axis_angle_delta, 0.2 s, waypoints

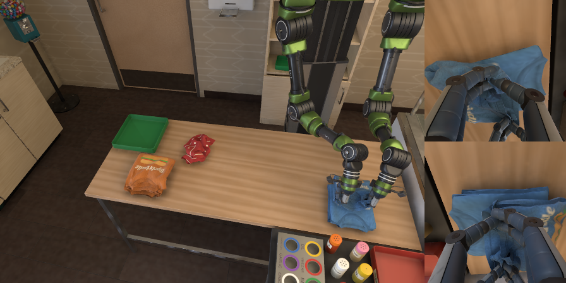R 594 -21 90, 0 0 -100, -99 17 0, 0, tips 0 -2 140, 12 2 142, -12 8 144. L 615 102 90, 0 0 -100, 86 -51 0, 0, tips 0 1 140, 12 -6 145, -12 -7 144. Base. Camera 1272 -495 1190, -68 -7 -73, -3 100 -6

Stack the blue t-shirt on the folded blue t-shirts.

right position: 1.6 -0.2 -0.6; rotation: 0.19 -0.98 0.06 0.2; thumb: 0.0 1.8 -1.2; index: 0.0 -1.3 -0.7; middle: 0.0 -1.8 -0.9
left position: 1.6 -0.2 -0.6; rotation: -0.27 -0.96 0.04 0.2; thumb: 0.0 -1.7 -1.1; index: 0.0 1.7 -1.0; middle: 0.0 1.9 -1.0
base: 0.0 0.0 0.0
